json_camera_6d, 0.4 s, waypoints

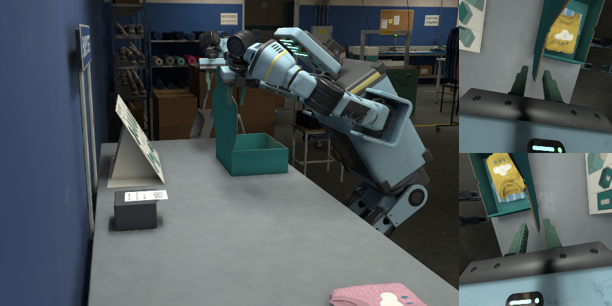R -66 -272 2038, 8 99 -13, -97 5 -22, 30. L 20 -175 1658, -8 82 57, 97 -6 22, 29. Base. Camera 515, 0 -97 -24
{"right": {"position": [-0.066, -0.272, 2.038], "rotation": [0.208, -0.140, -0.968, -0.975, 0.053, -0.218], "gripper": 0.030}, "left": {"position": [0.020, -0.175, 1.658], "rotation": [-0.210, -0.573, 0.792, 0.975, -0.057, 0.217], "gripper": 0.029}, "base": [0.000, 0.000, 0.000]}

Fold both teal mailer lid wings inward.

{"right": {"position": [-0.064, -0.231, 2.031], "rotation": [0.206, -0.152, -0.967, -0.975, 0.054, -0.217], "gripper": 0.030}, "left": {"position": [0.020, -0.141, 1.681], "rotation": [-0.211, -0.574, 0.791, 0.974, -0.058, 0.217], "gripper": 0.029}, "base": [0.000, 0.000, 0.000]}
